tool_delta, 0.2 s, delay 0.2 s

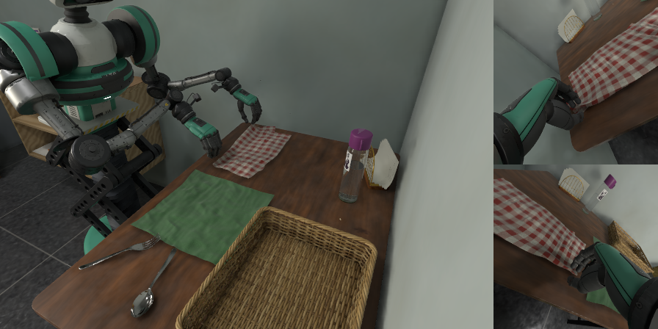R -134 545 906, 12 99 -6, 87 -14 -47, 16, tips 15 32 125, 21 63 125, 4 62 125, -13 63 122, -27 65 109. L 4 546 1162, 13 99 -6, -87 14 48, 16, tips 15 -31 124, 21 -63 125, 4 -62 125, -13 -62 122, -27 -65 109. Base. Camera 589, -1 55 83, 100 2 0

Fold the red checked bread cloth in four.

R523508460515502472501t500500500m500501500r500500500l500500500 L523473461485502529500t500500500i500500500m500500500r500500500l500500500 B500500500
